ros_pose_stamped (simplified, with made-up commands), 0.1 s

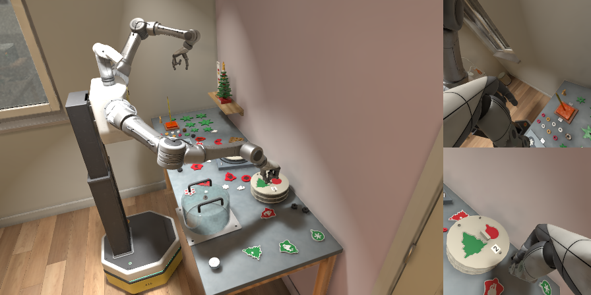R 685 -576 992, 0 0 -100, 99 13 0, 0, tips 17 42 135, 18 55 135, 7 47 74, -11 45 65. L 506 385 1318, 0 0 -100, 94 -33 0, 43, tips 12 -10 134, 17 -91 136, 7 -47 80, -11 -43 71. Base. Camera 134 -1518 1845, 27 81 -52, 94 -34 -3
right_pose: {position: {x: 0.6846, y: -0.5764, z: 0.9921}, orientation: {x: 0.660, y: 0.751, z: 0.001, w: 0.001}}
right_gripper: {position: 0.0000}
right_thumb: {thumb_x: 0.0171, thumb_y: 0.0422, thumb_z: 0.1346}
right_index: {index_x: 0.0180, index_y: 0.0548, index_z: 0.1355}
right_middle: {middle_x: 0.0068, middle_y: 0.0470, middle_z: 0.0736}
right_ring: {ring_x: -0.0108, ring_y: 0.0447, ring_z: 0.0653}
left_pose: {position: {x: 0.5061, y: 0.3848, z: 1.3185}, orientation: {x: -0.817, y: -0.577, z: -0.003, w: 0.001}}
left_gripper: {position: 0.0426}
left_thumb: {thumb_x: 0.0119, thumb_y: -0.0101, thumb_z: 0.1341}
left_index: {index_x: 0.0165, index_y: -0.0907, index_z: 0.1355}
left_middle: {middle_x: 0.0070, middle_y: -0.0471, middle_z: 0.0801}
left_ring: {ring_x: -0.0110, ring_y: -0.0433, ring_z: 0.0711}
base: {forward: 0.0000, left: 0.0000, turn_left: 0.000}

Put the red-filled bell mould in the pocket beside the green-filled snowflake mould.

right_pose: {position: {x: 0.6863, y: -0.5724, z: 0.9935}, orientation: {x: 0.660, y: 0.751, z: 0.000, w: 0.001}}
right_gripper: {position: 0.0002}
right_thumb: {thumb_x: 0.0182, thumb_y: 0.0464, thumb_z: 0.1330}
right_index: {index_x: 0.0188, index_y: 0.0514, index_z: 0.1345}
right_middle: {middle_x: 0.0067, middle_y: 0.0470, middle_z: 0.0738}
right_ring: {ring_x: -0.0108, ring_y: 0.0447, ring_z: 0.0652}
left_pose: {position: {x: 0.5077, y: 0.3899, z: 1.3162}, orientation: {x: -0.817, y: -0.577, z: -0.002, w: 0.000}}
left_gripper: {position: 0.0424}
left_thumb: {thumb_x: 0.0117, thumb_y: -0.0099, thumb_z: 0.1341}
left_index: {index_x: 0.0165, index_y: -0.0901, index_z: 0.1355}
left_middle: {middle_x: 0.0070, middle_y: -0.0470, middle_z: 0.0796}
left_ring: {ring_x: -0.0110, ring_y: -0.0435, ring_z: 0.0705}
base: {forward: -0.0085, left: -0.0264, turn_left: -0.003}
